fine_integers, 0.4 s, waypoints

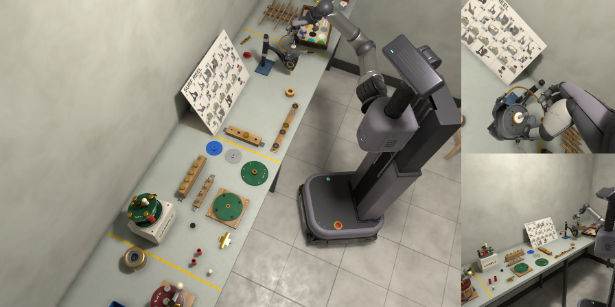R 337 -524 264, 6 11 -99, 87 -49 0, 18, tips 14 18 91, 14 60 92, 6 37 62, -8 34 55. Base. Camera 725 806 1515, -3 -50 -87, -100 6 0
33715,-52363,26399,-26487,-15573,-1589,1753,1363,1832,9097,1419,5990,9178,551,3701,6233,-800,3417,5519,0,0,0

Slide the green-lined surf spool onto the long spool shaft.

33654,-52434,26404,-26490,-15577,-1587,1768,1335,1824,9099,1416,5983,9182,552,3703,6244,-799,3434,5480,292,463,0
